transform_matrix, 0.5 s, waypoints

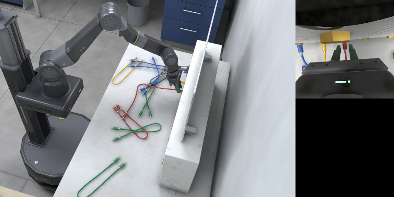R 730 176 884, 36 0 -93, 1 -100 0, 26. Base. Camera 805 -1040 2190, -13 64 -76, 96 27 6
matrix: 0.933 0.007 0.359 0.730 0.007 -1.000 0.002 0.176 0.359 0.001 -0.933 0.884; gripper: 0.026
base: 0.000 0.000 0.000

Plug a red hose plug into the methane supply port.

matrix: 0.846 -0.418 0.330 0.671 -0.387 -0.908 -0.158 0.126 0.366 0.006 -0.931 0.914; gripper: 0.023
